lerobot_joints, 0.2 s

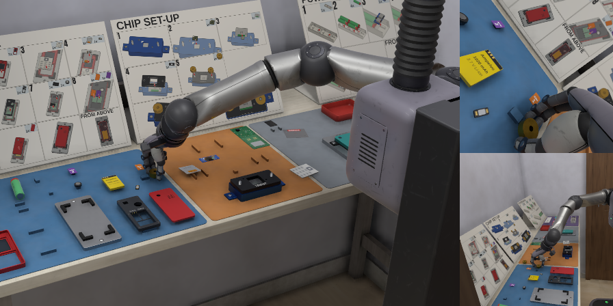R joints 94 -20 59 55 72 60 -89, 542 214 13, -1 0 -100, 100 -4 -1, 22, tips 13 21 105, 20 55 106, 5 55 105, -8 34 56. Torso joints 775. Base. Camera -739 948 872, 71 -52 -48, -57 -82 4
{"j1.pos": 93.8, "j2.pos": -19.9, "j3.pos": 59.0, "j4.pos": 55.3, "j5.pos": 72.0, "j6.pos": 60.3, "j7.pos": -89.4, "grip.pos": 28, "thumb_x.pos": 12.8, "thumb_y.pos": 20.5, "thumb_z.pos": 104.8, "index_x.pos": 20.2, "index_y.pos": 55.4, "index_z.pos": 105.7, "middle_x.pos": 5.1, "middle_y.pos": 55.2, "middle_z.pos": 105.4, "ring_x.pos": -8.3, "ring_y.pos": 33.8, "ring_z.pos": 55.5, "t1.pos": 775.0, "forward.pos": 0.0, "left.pos": 0.0, "turn_left.pos": 0.0}

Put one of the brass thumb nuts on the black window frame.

{"j1.pos": 93.8, "j2.pos": -19.9, "j3.pos": 59.0, "j4.pos": 55.3, "j5.pos": 72.0, "j6.pos": 60.3, "j7.pos": -89.4, "grip.pos": 8, "thumb_x.pos": 13.3, "thumb_y.pos": 29.7, "thumb_z.pos": 102.8, "index_x.pos": 19.2, "index_y.pos": 50.4, "index_z.pos": 104.3, "middle_x.pos": 5.2, "middle_y.pos": 53.9, "middle_z.pos": 103.9, "ring_x.pos": -8.3, "ring_y.pos": 33.8, "ring_z.pos": 54.0, "t1.pos": 775.0, "forward.pos": 0.0, "left.pos": 0.0, "turn_left.pos": 0.0}
